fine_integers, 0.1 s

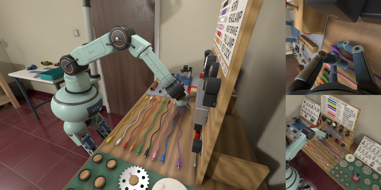R 627 204 846, 21 69 -69, -22 -66 -72, 29, tips 0 29 103, 17 10 146, -16 10 147. Base. Camera 658 -554 1305, -35 80 -48, 92 38 -4
62680,20403,84579,-23096,3651,-1337,2864,0,2874,10267,1681,958,14646,-1599,1004,14697,0,0,0

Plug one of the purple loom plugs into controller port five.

63143,20422,84179,-22993,4358,-1640,3276,0,2830,10211,1683,963,14642,-1899,1704,14897,-10,2,1
